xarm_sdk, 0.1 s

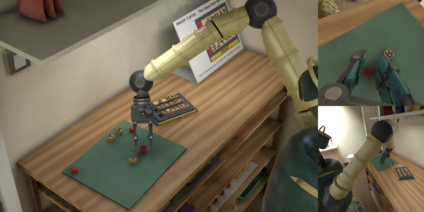R 661 44 53, -28 41 -87, 82 57 0, 30. Base. Camera -11 1078 1150, 41 -69 -60, -86 -51 0
arm.set_servo_cartesian([661.2, 43.9, 52.8, 179.9, -29.9, 124.6])
arm.set_gripper_position(227)
base.move(0.0, 0.0, 0.0)

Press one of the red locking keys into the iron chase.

arm.set_servo_cartesian([661.4, 43.1, 51.4, 179.8, -29.9, 124.5])
base.move(-0.1, 0.1, 0.0)
